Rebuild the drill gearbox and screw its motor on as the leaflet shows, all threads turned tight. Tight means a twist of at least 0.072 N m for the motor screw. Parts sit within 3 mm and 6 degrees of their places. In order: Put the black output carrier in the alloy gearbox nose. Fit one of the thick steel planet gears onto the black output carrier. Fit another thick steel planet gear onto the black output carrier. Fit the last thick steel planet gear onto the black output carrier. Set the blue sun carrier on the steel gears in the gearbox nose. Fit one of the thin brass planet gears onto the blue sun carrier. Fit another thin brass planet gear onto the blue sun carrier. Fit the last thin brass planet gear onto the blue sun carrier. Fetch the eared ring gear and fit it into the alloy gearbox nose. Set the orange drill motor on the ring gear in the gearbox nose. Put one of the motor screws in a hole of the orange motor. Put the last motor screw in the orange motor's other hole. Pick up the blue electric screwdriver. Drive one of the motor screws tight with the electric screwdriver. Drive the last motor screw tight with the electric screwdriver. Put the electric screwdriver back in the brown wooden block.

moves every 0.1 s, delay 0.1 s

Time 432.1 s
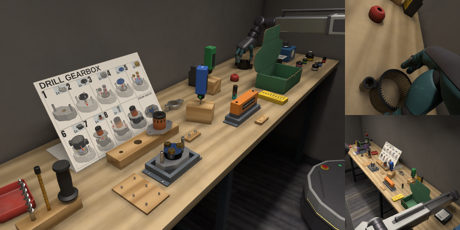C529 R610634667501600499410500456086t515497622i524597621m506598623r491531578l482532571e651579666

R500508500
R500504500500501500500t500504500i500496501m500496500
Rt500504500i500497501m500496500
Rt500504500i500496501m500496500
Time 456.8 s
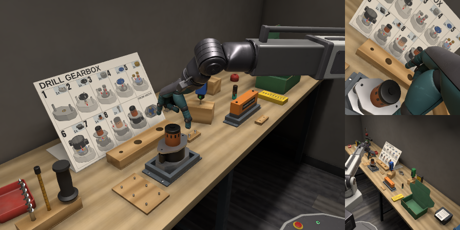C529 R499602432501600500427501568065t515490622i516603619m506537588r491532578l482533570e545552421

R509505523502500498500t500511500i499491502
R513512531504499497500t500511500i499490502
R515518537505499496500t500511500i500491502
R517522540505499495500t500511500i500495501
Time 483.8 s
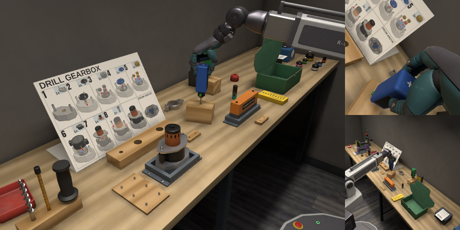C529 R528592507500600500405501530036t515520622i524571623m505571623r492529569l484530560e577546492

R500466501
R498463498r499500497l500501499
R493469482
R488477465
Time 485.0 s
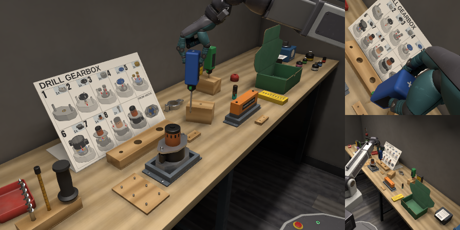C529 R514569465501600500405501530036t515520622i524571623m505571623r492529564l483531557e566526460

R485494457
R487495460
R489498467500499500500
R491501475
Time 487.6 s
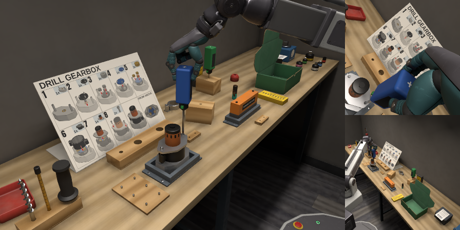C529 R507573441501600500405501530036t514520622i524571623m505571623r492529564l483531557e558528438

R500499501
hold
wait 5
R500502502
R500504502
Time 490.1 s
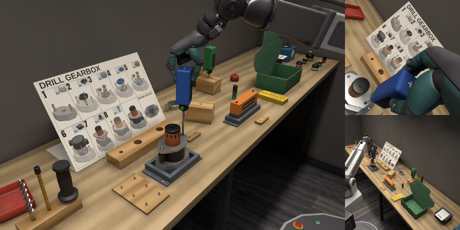C529 R507574441501600501405501531036t514520622i524570623m505571623r492529564l483531557e557529438

R500506501
hold
R499506501
Ri497477493m500479492
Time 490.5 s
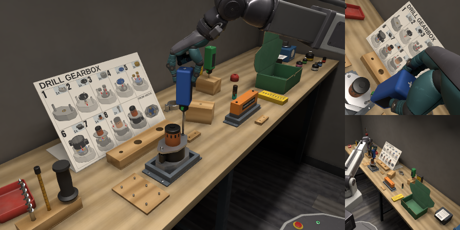C529 R507574441501600501405501531036t514520622i524570623m505571623r492529564l483531557e558530438

R500506502499501499500
R500506502
hold
R499506501
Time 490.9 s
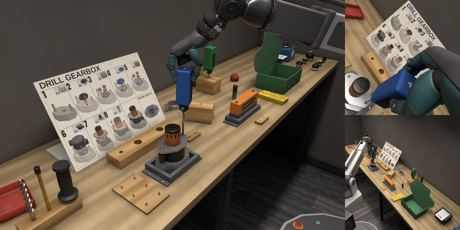C529 R507574441501600500405501532036t513520622i524570623m507571623r492529564l483531557e557530438

hold
R500506501
R500506501t507540483m499480492
hold
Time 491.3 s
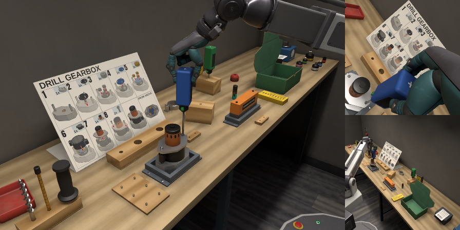C529 R507574441501600500405501532036t513520622i524570623m507571623r492529564l483531557e557530438

R499507501
R499506501500501500500
R500506501
hold
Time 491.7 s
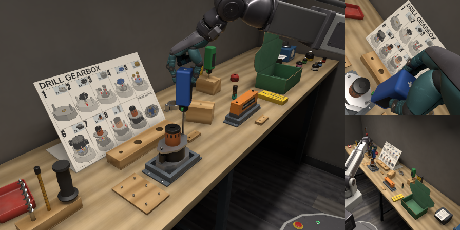C529 R507575441501600500406501533036t514520622i524570623m507571622r492529564l483531557e557530437

hold
R499507502
R499499502500500500500t516541483i497480494m498478492
Rt524541483i497483495
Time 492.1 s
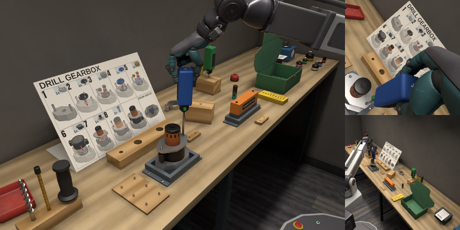C529 R507575440501600500405501531033t499521620i524565622m509572622r492529564l483531557e557530437

Rt529542483i497485496
Rt530542482
Rt530543481i496484495m496477491
hold
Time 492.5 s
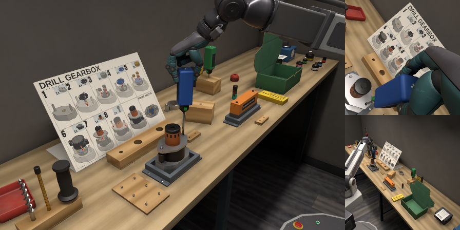C529 R507575441500600500405500530033t500520620i524565622m509572623r492529564l483531557e558530438

R500499502500497499500
R500498502500489499500m496476491
R500497502500485499500
R500497502500484500500
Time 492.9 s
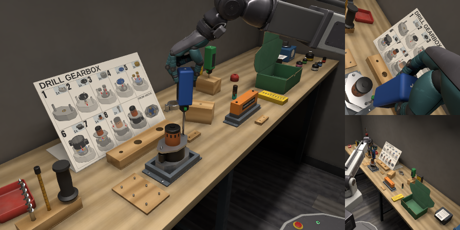C529 R507574441501600500401501517035t504519621i523566623m508572623r492529564l483531557e558530440

R500498501500483500500
R500498501500483500500t522544480
R500498501500484500500
R500498501500484500500
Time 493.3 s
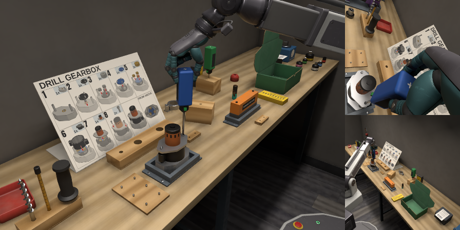C529 R507574441501600501401501489036t515519622i522569623m507570623r492529564l483531557e558530447

R500498501500483500500i498478494m499480492
R500497500500483500500t511543480
R500497501499489500500t507542481i498477493m499482492
Rt503541482
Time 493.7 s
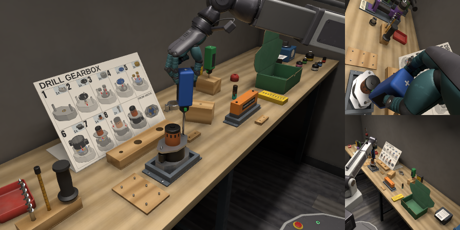C529 R506574441501600501407501463035t526520622i522571623m506568622r492529564l483531557e555529452

hold
Rt500541482
hold
Rt499541482
Rt498541482
R501497501500495500500
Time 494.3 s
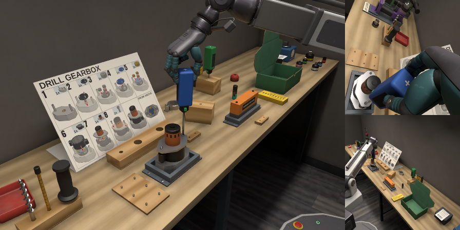C529 R507574441501600501407501462035t524520622i520571623m505568622r492529564l483531557e555529453

R501497501500488500500t497541483i501477494
R500498501500490500500
Rt496540483
hold
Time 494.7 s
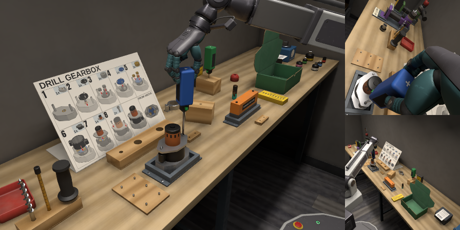C529 R507574441501600501413501451035t520519622i523571623m506569623r492529564l483531557e553529455

R500499502499500500500t498541482
hold
hold
R500495501
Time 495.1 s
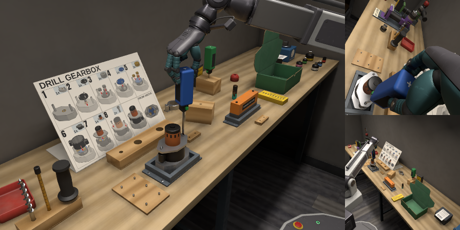C529 R507574441501600501413501451036t515520622i523571623m506571623r492529564l483531557e553529456

R500490501500501500500
R500482501500505500500
R499474500500510500500
R497470497500514500500
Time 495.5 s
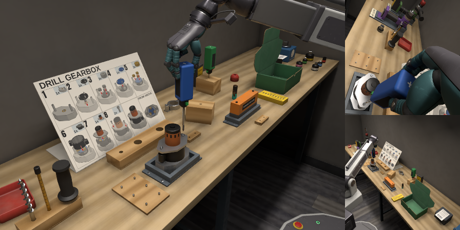C529 R507569441501600501410501456036t515520622i523570623m506571623r492529564l483531557e553526455

R494470494500516499500
R489473490500516499500
R485477486500517500500
R482485482500517500500t503540483m499479491
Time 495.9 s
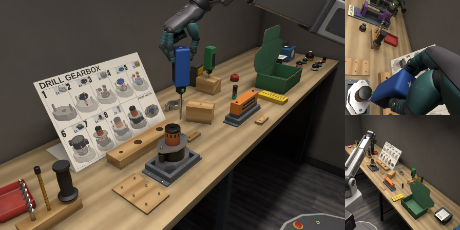C529 R503557437502600501402502478036t515520622i523570623m506571623r492529564l483531557e552515448

R480492479500516500500
R479501479500516500500
R480508481500517500500
R483515484500517500500
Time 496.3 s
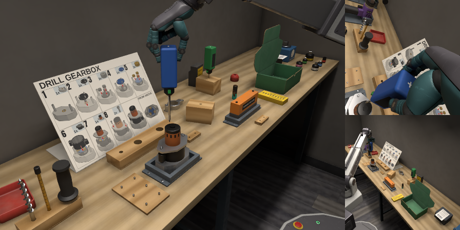C529 R494555428503600500400503503036t514520622i523570623m505571623r492529564l483531557e545512435

R487521487500516500500
R492524493500514500500
R496523497500512500500
R499517500500507500500
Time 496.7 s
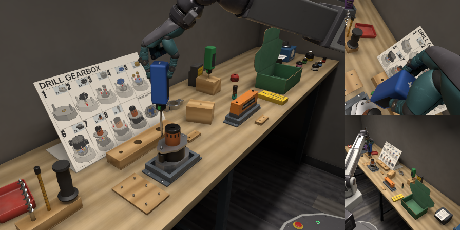C529 R489565423503600500404503526036t514520622i523570623m505571623r492529564l483531557e540519424

R500512501
R500506501
hold
hold
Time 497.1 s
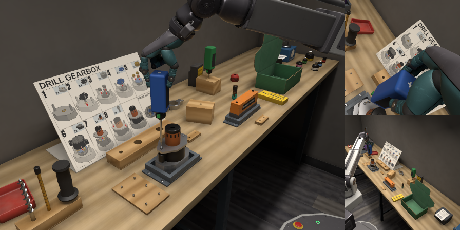C529 R489570422503600500405503530036t514520622i523570623m505571623r492529564l483531557e539525422

hold
R500499502
R500502503
R500504504
R500504504
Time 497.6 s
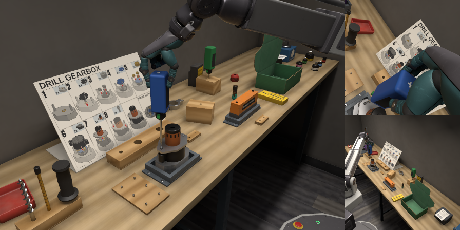C529 R489570423503600500405503530036t514520622i523570623m505571623r492529564l483531557e539525422

hold
hold
R500501501
R500503501
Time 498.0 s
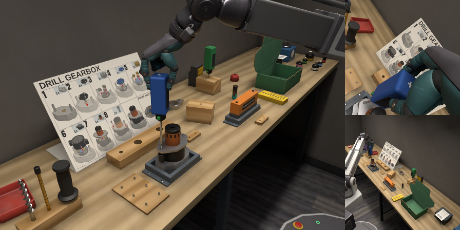C529 R489572423503600500405503530036t514520622i523570623m505571623r492529564l483531557e540527423

R500504501
hold
R500499501
hold
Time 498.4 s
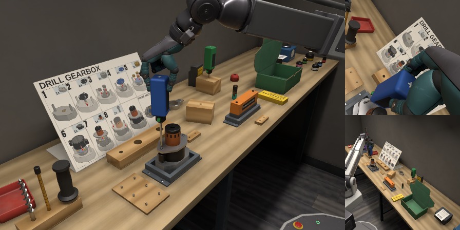C529 R489573423503600500405503530036t514520622i523570623m505571623r492529564l483531557e540528423

hold
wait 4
R500501501
R500503501
R500505501
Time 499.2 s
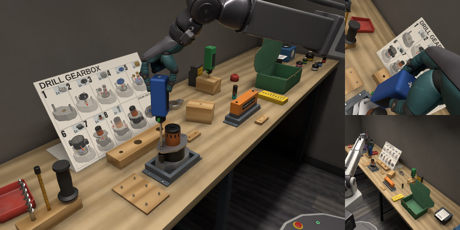C529 R489573423503600500405503530036t514520622i523570623m505571623r492529564l483531557e540528423

hold
R499506501
hold
R500506502499501499500
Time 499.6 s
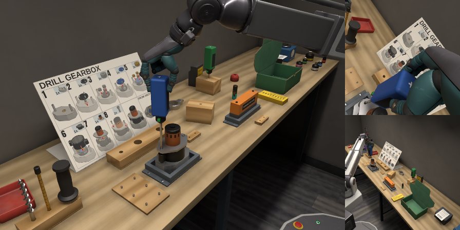C529 R489573423502600500405502530036t513520622i523570623m505571623r492529564l483531557e540528423

hold
hold
R499506501
Rt506540483
